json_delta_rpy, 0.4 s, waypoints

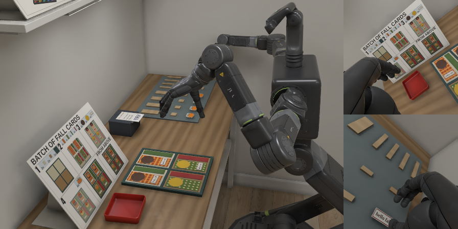R 480 -645 877, 1 0 -100, 100 2 1, 28, tips 15 26 124, 24 68 126, 6 68 125, -10 40 66, -21 39 60. L 359 421 1168, 0 0 -100, -100 0 0, 96, tips 15 12 123, 21 -106 124, 4 -106 125, -13 -107 122, -28 -104 102. Base. Camera 109 1453 1725, 24 -85 -47, -97 -25 -3

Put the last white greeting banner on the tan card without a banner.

{"right": {"position": {"x": -2.3, "y": 1.0, "z": -55.5}, "rotation": {"roll": 0.1, "pitch": 0.1, "yaw": -1.7}, "thumb": {"thumb_x": -0.3, "thumb_y": -0.4, "thumb_z": 0.5}, "index": {"index_x": 0.0, "index_y": -0.1, "index_z": 0.0}, "middle": {"middle_x": 0.0, "middle_y": 0.7, "middle_z": 0.8}, "ring": {"ring_x": 0.0, "ring_y": 0.1, "ring_z": 0.1}, "little": {"little_x": -0.5, "little_y": 0.0, "little_z": -0.9}}, "left": {"position": {"x": 0.0, "y": 0.1, "z": -0.1}, "rotation": {"roll": -0.1, "pitch": 0.0, "yaw": 0.0}}, "base": {"forward": 0.0, "left": 0.2, "turn_left": 0.0}}
